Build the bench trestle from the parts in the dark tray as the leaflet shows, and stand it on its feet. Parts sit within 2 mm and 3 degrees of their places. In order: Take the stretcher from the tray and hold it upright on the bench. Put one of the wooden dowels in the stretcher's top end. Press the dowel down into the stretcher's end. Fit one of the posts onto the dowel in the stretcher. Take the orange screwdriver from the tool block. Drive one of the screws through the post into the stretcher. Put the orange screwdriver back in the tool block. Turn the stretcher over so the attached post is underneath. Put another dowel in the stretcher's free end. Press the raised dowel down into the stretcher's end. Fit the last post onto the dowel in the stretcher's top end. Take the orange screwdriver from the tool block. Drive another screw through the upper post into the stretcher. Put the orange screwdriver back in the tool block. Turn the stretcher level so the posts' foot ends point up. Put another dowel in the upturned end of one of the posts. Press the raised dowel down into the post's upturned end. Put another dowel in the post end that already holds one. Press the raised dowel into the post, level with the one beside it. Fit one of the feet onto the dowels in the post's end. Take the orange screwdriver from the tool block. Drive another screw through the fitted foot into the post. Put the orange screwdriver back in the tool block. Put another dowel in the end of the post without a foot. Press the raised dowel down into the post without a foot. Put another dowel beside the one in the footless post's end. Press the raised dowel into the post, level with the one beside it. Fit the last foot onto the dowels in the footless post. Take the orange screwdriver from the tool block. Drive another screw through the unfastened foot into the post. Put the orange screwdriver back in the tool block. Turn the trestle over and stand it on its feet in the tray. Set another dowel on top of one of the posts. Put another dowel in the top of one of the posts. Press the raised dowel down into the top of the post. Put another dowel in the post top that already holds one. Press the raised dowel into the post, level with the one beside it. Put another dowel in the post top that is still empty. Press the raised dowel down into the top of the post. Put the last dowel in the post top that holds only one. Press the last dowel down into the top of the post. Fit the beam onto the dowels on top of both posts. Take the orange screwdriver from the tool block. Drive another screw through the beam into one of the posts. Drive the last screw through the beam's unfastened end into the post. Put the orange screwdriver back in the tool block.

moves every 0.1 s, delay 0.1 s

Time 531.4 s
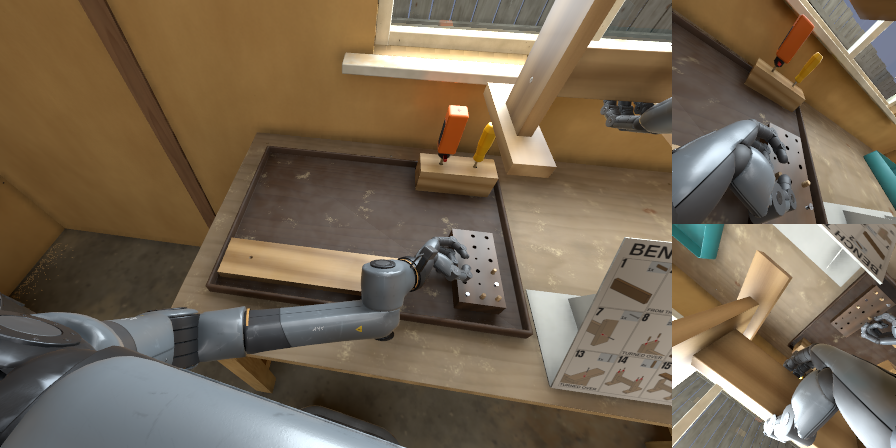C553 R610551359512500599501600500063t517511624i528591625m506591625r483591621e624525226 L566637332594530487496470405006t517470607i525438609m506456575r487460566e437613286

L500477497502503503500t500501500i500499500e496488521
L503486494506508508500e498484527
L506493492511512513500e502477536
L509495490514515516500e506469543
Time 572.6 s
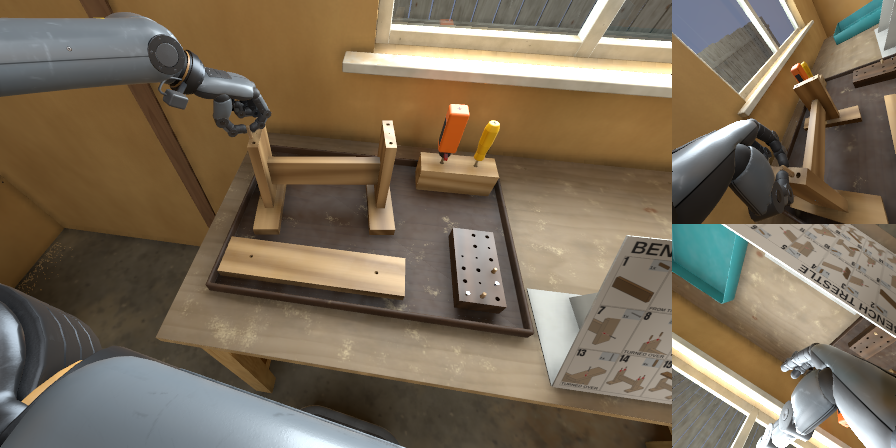C553 R642553341526500597500600500090t517493624i528599625m506600624r483601621e620522207 L455593381505600504420507440000t517464607i525446609m506455564r487458557e388522293

hold
hold
Lt502496499
Lt501498499i500503498
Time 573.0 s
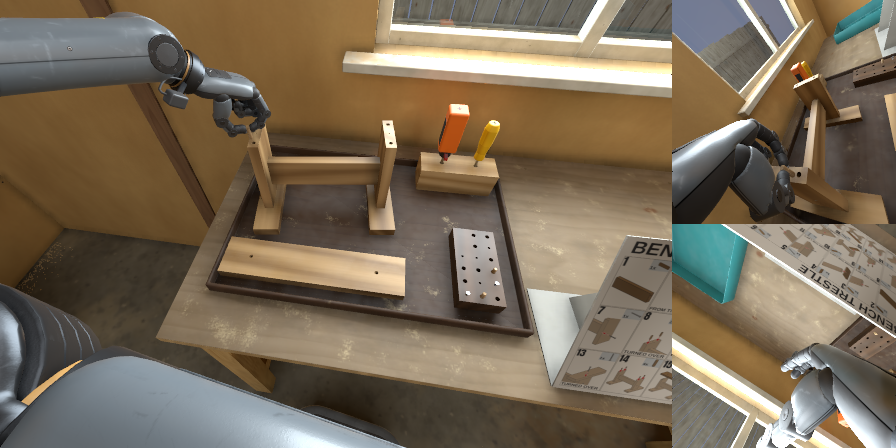C553 R642553341526500597500600500090t517493624i528599625m506600624r483601621e620522207 L455593381505600504420507440000t518464607i525446609m506455564r486457557e388522293

L501499499t501498500m500500501r500501501
Lm500501502r500501502
Li500502499m500501503r500501502
Lr500501502
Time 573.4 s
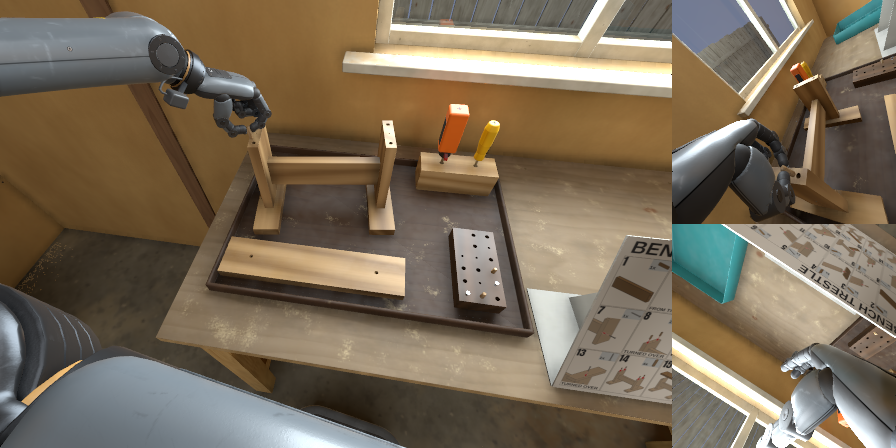C553 R642553341526500597500600500090t517493624i528599625m506600624r483601621e620522207 L456593381505600504420507440000t518465608i525446608m506456565r487458558e388522293

hold
L500500500499500501500
L502500500497500503500
L503500499496500506500
